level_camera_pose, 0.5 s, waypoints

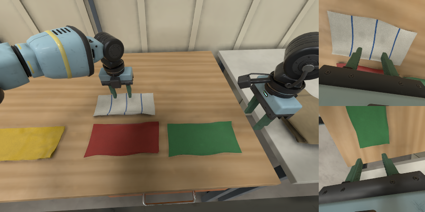R 286 363 252, 1 100 0, -5 0 100, 50. L -153 433 419, 0 100 1, 100 0 5, 50. Base. Head -3 50. Camera 1324, 0 77 64, 100 0 0
R572591313501600500495500600050 L462608355500600501600500505050 B500500500 E500500

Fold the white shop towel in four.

L462622355500600501600500505050
